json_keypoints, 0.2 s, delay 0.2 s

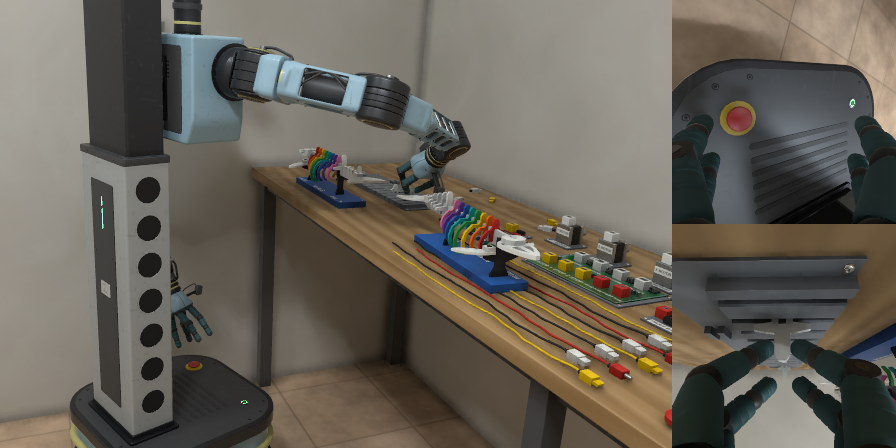R 532 -287 816, 25 73 -64, -94 33 0, 12, tips 18 -15 131, 19 13 131, -19 15 131, -19 -14 130. L 126 107 345, 19 -49 -85, -5 -87 49, 112, tips 19 66 131, 19 -66 131, -19 -66 131, -19 66 131. Base. Camera -764 -1355 1173, 67 69 -27, 73 -68 5
{"right": {"points": [501.7, -373.8, 892.2, 547.5, -292.0, 815.5, 517.0, -281.3, 815.6], "thumb": [18.4, -15.4, 130.9], "index": [18.6, 13.1, 130.7], "middle": [-18.6, 14.9, 130.7], "ring": [-18.6, -14.4, 130.4]}, "left": {"points": [102.9, 166.6, 446.5, 122.8, 50.2, 377.4, 129.6, 164.4, 312.3], "thumb": [18.6, 66.1, 131.0], "index": [18.6, -66.1, 131.0], "middle": [-18.6, -66.1, 131.0], "ring": [-18.6, 66.1, 131.0]}, "base": [0.0, 0.0, 0.000]}

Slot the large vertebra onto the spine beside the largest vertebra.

{"right": {"points": [501.9, -374.0, 890.9, 541.9, -290.2, 814.1, 523.1, -283.6, 814.2], "thumb": [18.4, -10.4, 128.9], "index": [18.6, 7.1, 128.7], "middle": [-18.6, 8.9, 128.7], "ring": [-18.6, -9.4, 128.4]}, "left": {"points": [102.7, 166.9, 446.5, 122.6, 50.4, 377.4, 129.5, 164.7, 312.2]}, "base": [-0.1, 0.0, 0.000]}
